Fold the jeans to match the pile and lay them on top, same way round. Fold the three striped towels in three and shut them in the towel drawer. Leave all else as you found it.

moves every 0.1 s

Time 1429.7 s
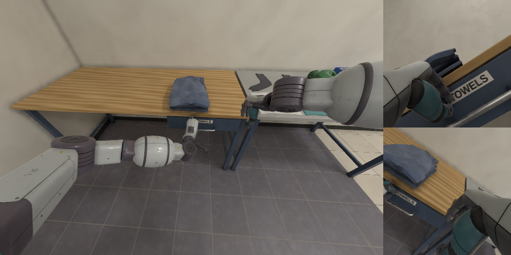C543 R566598368500600509506491599056t521520653i530596654m506596655e653512270 L503645410505557582496582443004t521454654i530430655m505430655e399592314 E505545

L500501506
L500501506
L500500506
L500500506
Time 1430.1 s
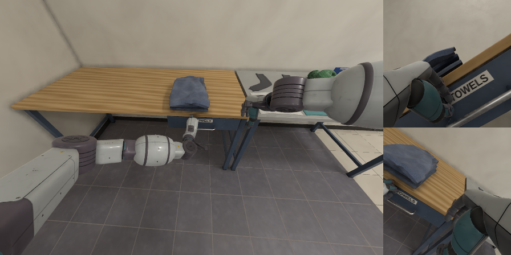C543 R566598368501600509506491599056t521520653i530596654m506596655e653512270 L503645412505557582496582443004t521454654i530430655m506431654e400592314 E505545

L500500506
L500501507
L500501500
Lm500493502
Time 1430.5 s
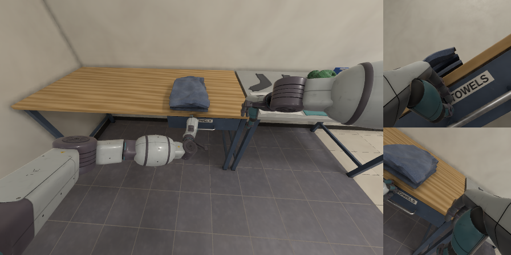C543 R566598368500600509506491599056t521520653i530596654m506596655e653512270 L503645412505557582496582443004t521454654i530430655m506431654e400592314 E505545

Lm500494502
hold
hold
Lm500494502
L500500499
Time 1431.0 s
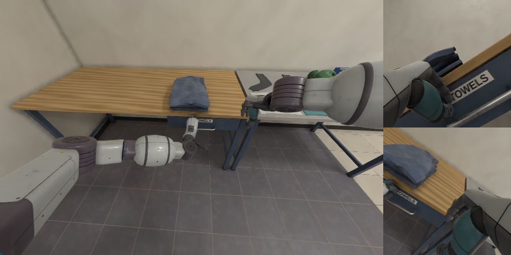C543 R566598368500600509506491599056t521520653i530596654m506596655e653512270 L503645412505557582496582443004t521454654i530430655m506430654e400592314 E505545

L498499494
L497497488499501500500
L496496481498501500500m500499500e487496496
L494497477497500500500m500504499e486496495
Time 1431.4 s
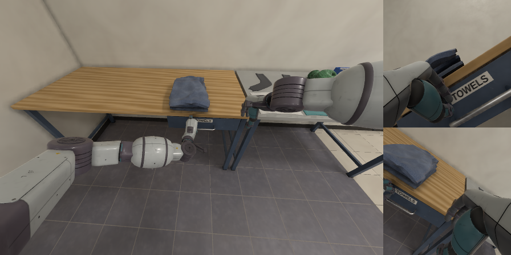C543 R566598368500600509506491599056t521520653i530596654m506596655e653512270 L502644407505559581496581442007t521454654i530430655m506425656e396592312 E505545

L494496476497500500500e486497494
L495497478m500504499e487498494
L496498483498500500500
L498499489
